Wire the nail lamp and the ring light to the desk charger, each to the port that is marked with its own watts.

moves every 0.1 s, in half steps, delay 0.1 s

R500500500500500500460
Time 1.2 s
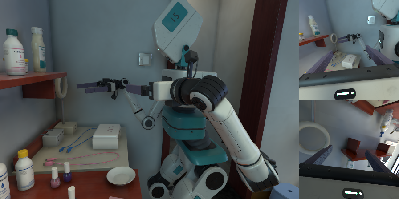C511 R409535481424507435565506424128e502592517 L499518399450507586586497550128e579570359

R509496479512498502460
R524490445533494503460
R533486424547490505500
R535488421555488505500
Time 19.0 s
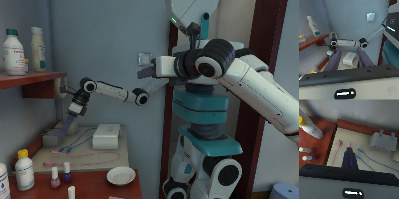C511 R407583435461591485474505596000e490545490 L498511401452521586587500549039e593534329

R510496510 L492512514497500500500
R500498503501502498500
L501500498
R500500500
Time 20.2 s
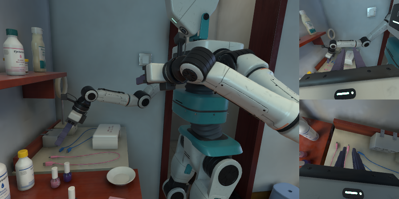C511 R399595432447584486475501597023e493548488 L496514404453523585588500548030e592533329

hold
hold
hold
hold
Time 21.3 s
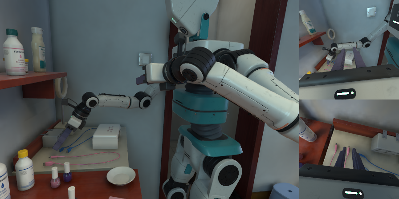C511 R398597431445582486475500597023e493549488 L496514404453523585588500548030e592533329

R485538496
R485542496499498502500
R491536495
R497530498
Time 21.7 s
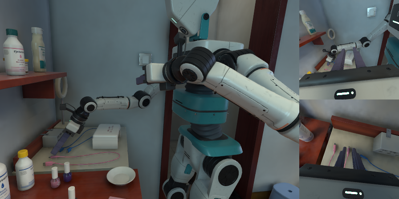C511 R395604430444582485475500597023e492547486 L496514404453523585588500548030e592533329

R498522499
R500512500
hold
hold
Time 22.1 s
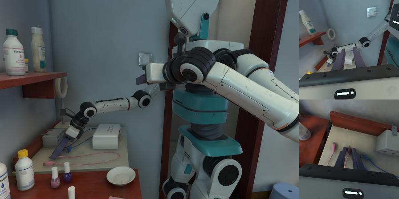C511 R395608430444582485474500597023e492546486 L496514404453523585588500548030e592533329

R502500501500500500477
hold
hold
hold
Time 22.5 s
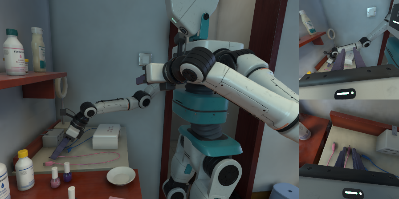C511 R395608430444582485474500597011e492547486 L496514404453523585588500548030e592533329

hold
hold
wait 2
R505464504 L483520525496502499500
R511428509501502498500 L466540549492504497500
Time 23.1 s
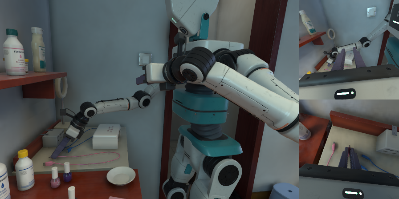C511 R396605430444581485474500597009e493548487 L494516406454524585588501547030e590531327

R519414518502500491500 L458548559488504496500e434472473
R526412526501500486500 L458550556485504496500e419500489
R541424538498498480500 L456550559485504496500
R559442552493498477500 L455554564487506494500
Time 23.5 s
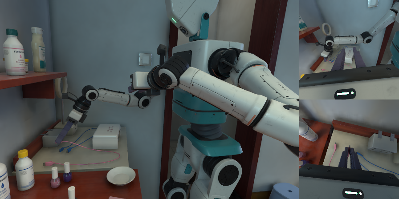C511 R402587436451586484474503597010e492548491 L485527419458533584590502544030e573530325

R569466565491498475500 L452556567485506493500
R573484568490496477500 L452554567482506494500
R576496571487498477500 L453554565481506495500
R576498571486500479500 L453554565481506495500
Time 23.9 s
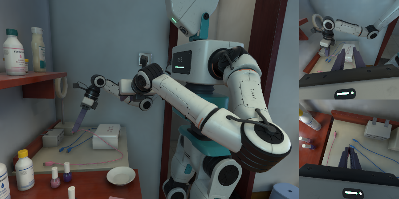C511 R417582450466591476474515595010e497556502 L475539433464545582592503538030e551538333

R576498571487500482500 L452556567481506492500
R576498571487500484500 L452554567481506492500
R578498572487500487500 L453554565482506494500
R580498573489502491500e556530565 L453554565482506494500
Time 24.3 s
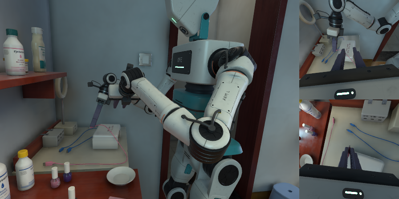C511 R434581465475591466477528593010e507563512 L465551448472557577594503533030e532541346

R581500575492504497500e559522593 L453554565481506495500
R581500575496506499500e565510618 L453552565481506495500
R584502574499508504500e574494635 L453552565482506494500
R590508574505508509500e593486625 L453552565484506495500
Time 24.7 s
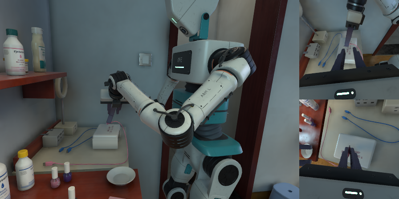C511 R452581482472589465481531593010e522566536 L455562462479569570596502527030e517539362

R589526571512510514500 L455554566484506495500
R585546567519512521500 L453552565484506495500
R504492498499500502500 L521476481505498504500
hold
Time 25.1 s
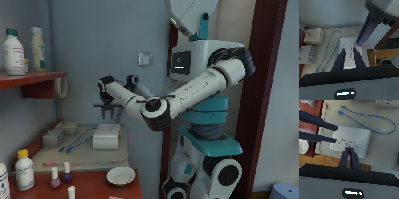C511 R456581486469589466482529594010e528565542 L449568470483574566597501524030e511537372

hold
R503500502
L498502503
R499500502e501504493
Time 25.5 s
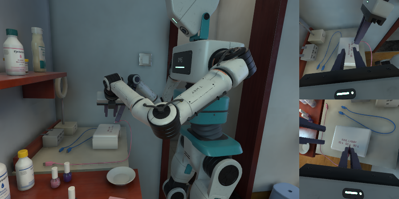C511 R457581485469589467482529594010e528565542 L452566466481571567597502526030e514538367

Re502508481
Re505510478
hold
hold
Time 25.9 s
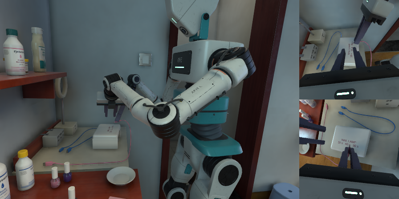C511 R457581485469589466482529594010e529567539 L452566466481572567597502526030e514538367

hold
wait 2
R476508489493500505500
R453518476490502510500
R444520471487502510500
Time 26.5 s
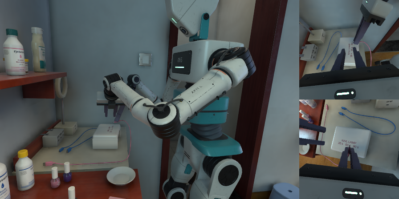C511 R454582484467587464481531593010e529567538 L452566466481572567597502526030e514538367

R448516472488502511500
R470510484491502508500
R489502494
hold
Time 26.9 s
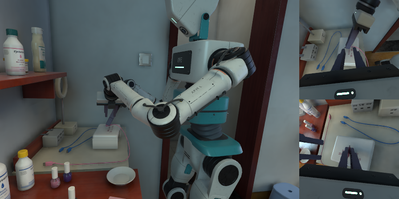C511 R445585479461582458480537591010e529568535 L452566466481572567597502526030e514538367

hold
hold
Re505508478
Re510514459
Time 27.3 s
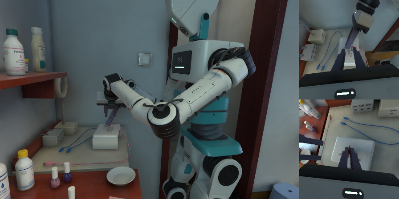C511 R445585479461582458480537591010e530569534 L452566466481572567597502526030e514538367

Re509514456
hold
hold
hold
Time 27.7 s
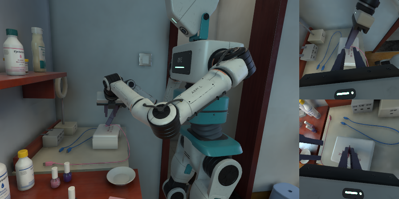C511 R445585479461582458480537591010e531571528 L452566466481572567597502526030e514538367

R519500505494512498500 L490512515498502499500
R541502512487524497500 L478526531494502498500
R560502530487524500500e595508496 L473532540492502497500
R569502545490518500500e602500507 L472530539491502498500
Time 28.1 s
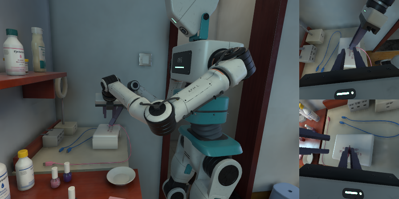C511 R451585481457580458491542590010e538572527 L449569471483574566597501524030e512537372

R571504549e593490521 L472532539491504498500
R570508548500498497500e579482529 L470534540490504497500
R555520544507494498500e562480529 L473536537490502497500
R535534536516492500500e549482521 L477536533491502498500
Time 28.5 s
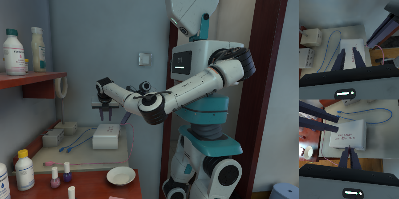C511 R466586491456579458495544589010e559570531 L443577480487578561598500521030e506534385

R517548524525496504500e539486508 L479536527493502499500
R502556517531500509500 L481536523493502499500
R497552513536504513500 L488540516
R498544509534504515500 L495542506
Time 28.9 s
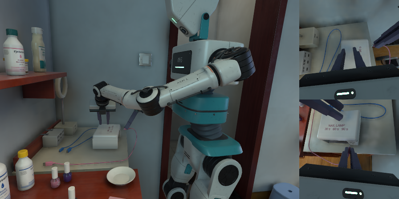C511 R469598497452584477492522597010e570567532 L439586486489582557598499519030e504530400

R499528507534502515500 L501540498
R498516509533498513500 L500528500
R497508508519498508500 L501532498
R496506505
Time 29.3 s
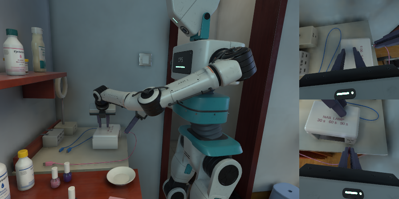C511 R469602498444583495491500600010e574566529 L439588486488581558598500520030e505532400

hold
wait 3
R496502502
R495502503
hold
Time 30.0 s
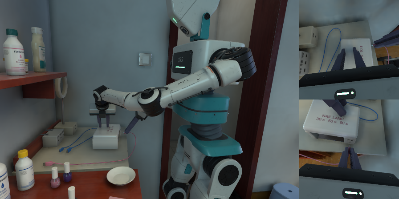C511 R469603498444583495491500600010e574566529 L439588486488581558598500520030e504532400

hold
hold
R494502501
R491502498
R488504496500500500500
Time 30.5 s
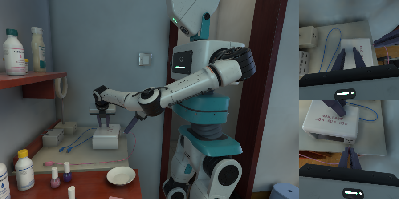C511 R468603499444583495491500600010e573566529 L439588486488581558598500520030e504532400

R487502494
R485502496
R486502499500500500500
R487502500
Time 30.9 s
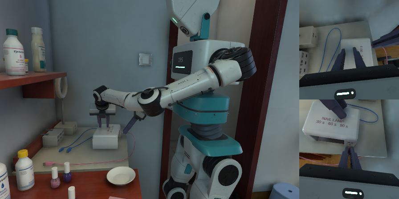C511 R466603497444583495491500600010e571567528 L439588486488581558598500520030e504532400

R486502502
R484502500
R482502501
R479504501
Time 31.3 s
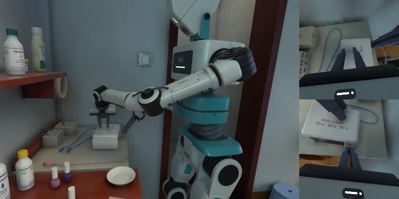C511 R465603497444583495490500600010e568568528 L439588486488581558598500520030e505532400

R476504501
R474502500
hold
hold
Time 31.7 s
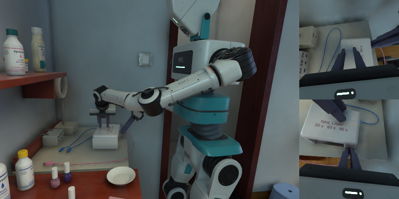C511 R463603497445584495490500600010e566569527 L439588486488581558598500520030e504532400

R492502501
R499500502
R500500503
hold
